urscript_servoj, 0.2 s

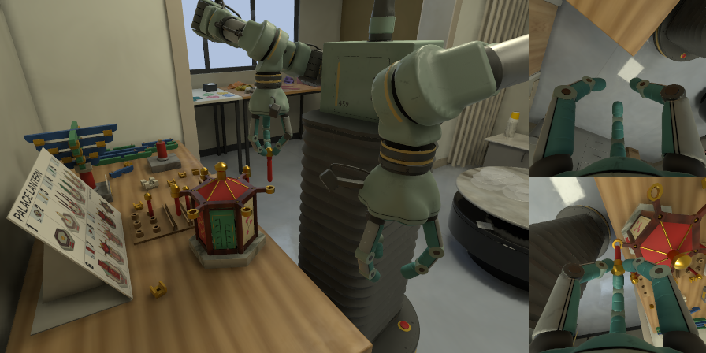R joints 115 19 -104 114 -98 91 -55, 402 -37 283, 0 0 -100, 46 -89 0, 14, tips 0 -15 145, 12 9 145, -12 8 145. L joints 118 49 -127 92 -99 89 -116, 520 346 240, 0 0 -100, -58 -82 0, 40, tips 0 28 146, 24 -14 146, -24 -14 146. Torso joints 375. Base. Camera 866 497 532, -58 -70 -41, -76 65 -2
servoj([1.9996, 0.3402, -1.8201, 1.9912, -1.7046, 1.5828, -0.9538]) # right
rq_move(230) # right
set_thumb([0.000, -0.015, 0.145]) # right
set_index([0.012, 0.009, 0.145]) # right
set_middle([-0.012, 0.008, 0.145]) # right
servoj([2.0558, 0.8545, -2.2129, 1.6140, -1.7224, 1.5543, -2.0237]) # left
rq_move(184) # left
set_thumb([0.000, 0.028, 0.146]) # left
set_index([0.024, -0.014, 0.146]) # left
set_middle([-0.024, -0.014, 0.146]) # left
set_torso([0.375])
set_base([0.000, 0.000, 0.0000])

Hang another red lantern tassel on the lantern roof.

servoj([1.9887, 0.3379, -1.8227, 1.9972, -1.7161, 1.5694, -0.9443]) # right
rq_move(212) # right
set_thumb([0.000, 0.012, 0.127]) # right
set_index([-0.020, -0.013, 0.116]) # right
set_middle([0.021, -0.012, 0.116]) # right
servoj([2.0567, 0.8551, -2.2126, 1.6154, -1.7225, 1.5545, -2.0231]) # left
rq_move(183) # left
set_index([0.025, -0.015, 0.146]) # left
set_base([0.000, 0.000, -0.0001])
